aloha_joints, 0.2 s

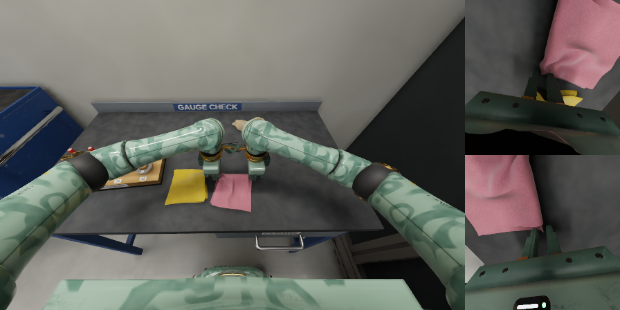R joints 62 21 -70 98 100 -125 21, 449 -77 842, 0 -3 -100, 100 1 0, 16. L joints 68 21 -78 96 100 -113 18, 450 62 842, -1 -2 -100, -100 1 1, 17. Torso joints 314. Base. Head 0 52. Camera 150 0 1343, 62 0 -79, 0 -100 0
[1.184, 0.374, -1.355, 1.682, 1.746, -1.974, 0.308, 0.16, 1.082, 0.367, -1.227, 1.702, 1.748, -2.174, 0.372, 0.15, 0.314, 0.000, 0.000, 0.000, -0.001, 0.906]

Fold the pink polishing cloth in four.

[1.188, 0.372, -1.356, 1.683, 1.750, -1.977, 0.314, 0.27, 1.086, 0.368, -1.230, 1.709, 1.755, -2.177, 0.380, 0.28, 0.314, 0.000, 0.000, 0.000, -0.002, 0.906]
